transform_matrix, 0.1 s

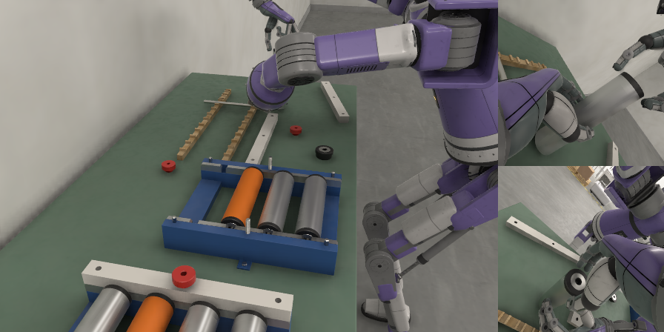R 479 -188 994, -2 17 -98, -100 -1 2, 57, tips 15 11 124, 24 82 126, 6 83 125, -10 42 61. L 480 -167 894, -51 -85 -15, -86 50 8, 42, tips 15 -18 125, 20 -75 125, 4 -75 126, -12 -74 121. Base. Camera 303 1131 1345, 18 -84 -51, -98 -21 1
right matrix: 0.002 -1.000 -0.023 0.479 -0.985 -0.006 0.172 -0.188 -0.172 0.022 -0.985 0.994; gripper: 0.057; thumb: 0.015 0.011 0.124; index: 0.024 0.082 0.126; middle: 0.006 0.083 0.125; ring: -0.010 0.042 0.061
left matrix: -0.006 -0.861 -0.508 0.480 -0.172 0.502 -0.848 -0.167 0.985 0.083 -0.151 0.894; gripper: 0.042; thumb: 0.015 -0.018 0.125; index: 0.020 -0.075 0.125; middle: 0.004 -0.075 0.126; ring: -0.012 -0.074 0.121
base: 0.000 0.000 0.000

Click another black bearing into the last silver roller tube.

right gripper: 0.055; thumb: 0.015 0.012 0.124; index: 0.024 0.081 0.126; middle: 0.006 0.081 0.125; ring: -0.010 0.041 0.065
left matrix: -0.005 -0.861 -0.508 0.480 -0.173 0.502 -0.848 -0.166 0.985 0.083 -0.152 0.902; gripper: 0.027; thumb: 0.016 -0.042 0.119; index: 0.020 -0.062 0.123; middle: 0.004 -0.067 0.123; ring: -0.012 -0.071 0.121
